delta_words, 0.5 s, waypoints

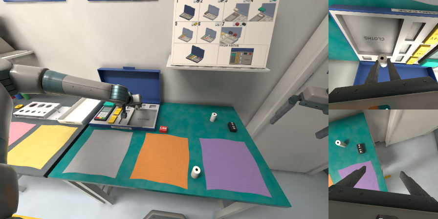R 513 335 287, 9 99 14, 86 0 -52, 128. L -177 454 574, 7 75 65, -99 14 -5, 28. Base. Head 6 40. Camera 544, 0 65 76, 100 0 0

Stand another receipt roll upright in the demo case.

R left 1 tipaway 0 L left 64 down 10 away 50 tipaway 10 cw 8 tipleft 8 close 27 B499500500 E500499
